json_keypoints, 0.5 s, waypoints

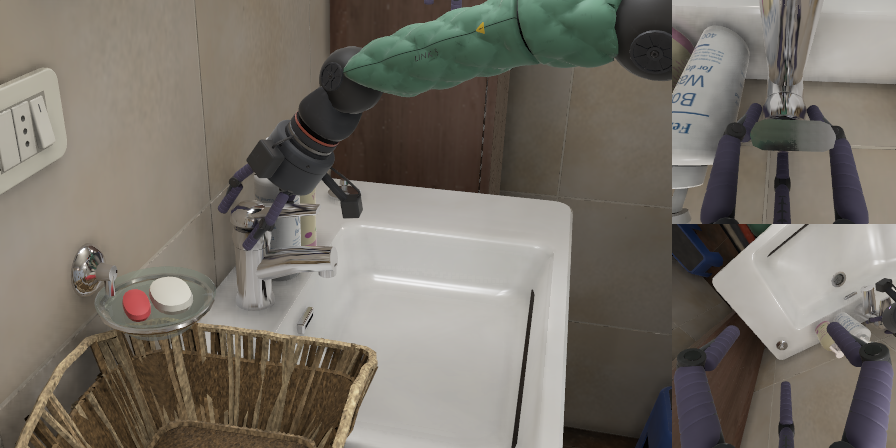R 607 -179 357, 0 0 -100, 0 100 0, 102. L 838 57 117, 57 0 -82, -41 87 -29, 60. Camera 466 953 574, 24 -87 -43, -96 -27 -1
{"right": {"points": [606.8, -179.4, 477.0, 606.5, -240.3, 357.0, 606.5, -118.4, 357.0]}, "left": {"points": [769.2, 57.0, 215.6, 821.9, 91.5, 105.9, 854.3, 22.1, 128.8]}}

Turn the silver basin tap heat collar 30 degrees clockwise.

{"right": {"points": [606.6, -179.2, 477.0, 606.5, -240.2, 357.0, 606.5, -118.2, 356.9]}, "left": {"points": [770.7, 70.8, 215.9, 831.4, 83.8, 108.9, 843.9, 27.6, 126.0]}}
